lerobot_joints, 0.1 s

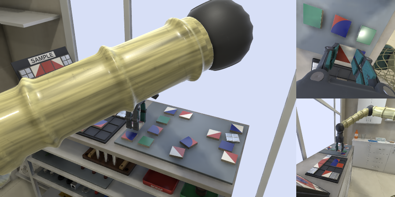R joints 123 57 36 104 -78 -62 -38, 709 -430 60, 0 -1 -100, -96 28 0, 48. Torso joints 675. Camera -93 -598 630, 86 13 -50, 15 -99 1
{"j1.pos": 123.0, "j2.pos": 56.7, "j3.pos": 35.6, "j4.pos": 103.5, "j5.pos": -77.6, "j6.pos": -61.9, "j7.pos": -38.3, "grip.pos": 42, "t1.pos": 675.0}

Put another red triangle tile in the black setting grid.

{"j1.pos": 121.4, "j2.pos": 52.8, "j3.pos": 37.4, "j4.pos": 105.1, "j5.pos": -76.7, "j6.pos": -60.6, "j7.pos": -33.2, "grip.pos": 37, "t1.pos": 675.3}
